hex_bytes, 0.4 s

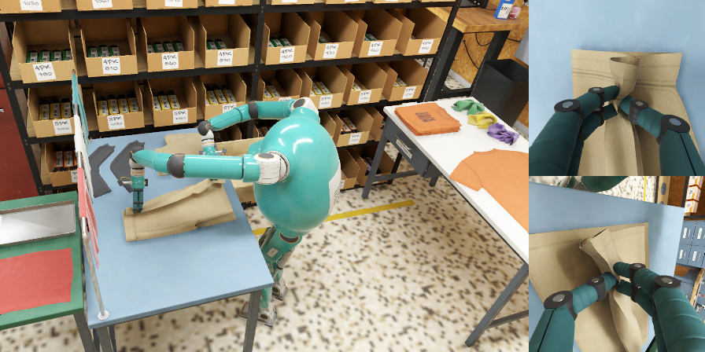R -99 1398 1591, 24 69 -69, 23 -73 -65, 0, tips 0 -9 143, 12 4 145, -12 5 145. L -409 1422 1376, 2 84 -54, -31 52 79, 0, tips 0 11 144, 12 -4 146, -12 -4 146. Base. Camera 2279, 6 65 76, 100 -10 0

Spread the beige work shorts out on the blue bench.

80767289A7587FB7F5FFF8008008008008008008008008007EB8AD86F8C37D6824FFF800800800800800800800800800800800800
